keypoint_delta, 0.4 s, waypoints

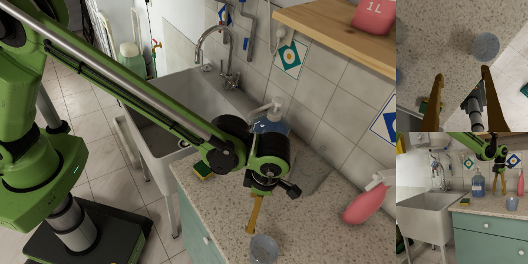R 159 668 340, 0 100 0, -27 0 -96, 96. Camera 1112, 0 71 70, 100 0 0

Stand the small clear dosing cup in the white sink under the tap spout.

R519511421499499501499500501
